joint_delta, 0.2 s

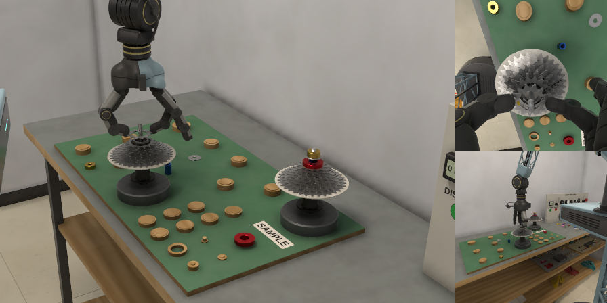R joints -43 31 2 125 -1 24 42, 431 365 167, -1 0 -100, 100 5 -1, 44, tips 0 -36 158, 30 100 173, 0 31 160, -30 100 174. Torso joints 602. Camera 300 -976 740, 22 88 -42, 97 -24 1

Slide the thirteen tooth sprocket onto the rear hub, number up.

R500507500500500491500485t500502500i500500500m500496499r500501499
